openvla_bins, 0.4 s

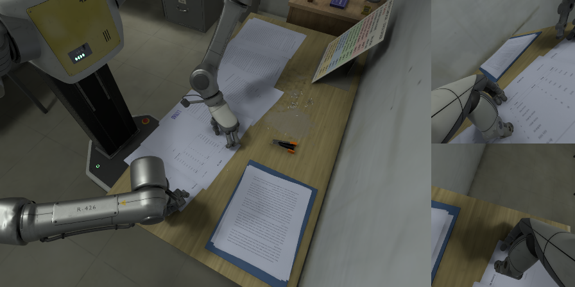R -104 176 758, 49 5 87, -58 76 29, 12, tips 15 29 134, 17 69 135, 7 47 80, -11 44 71. L 27 -19 887, 0 53 85, -69 -61 38, 48, tips 13 -19 134, 25 -83 135, 7 -83 135, -11 -44 72. Base. Camera 761, 0 -53 -85

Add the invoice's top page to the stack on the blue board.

91 126 129 128 128 127 36 128 128 128 128 130 128 128 128 128 128 128 128 128 128 128 128 128 128 120 128 129 129 129 128 128 128 128 128 128 128 128 128 128 128
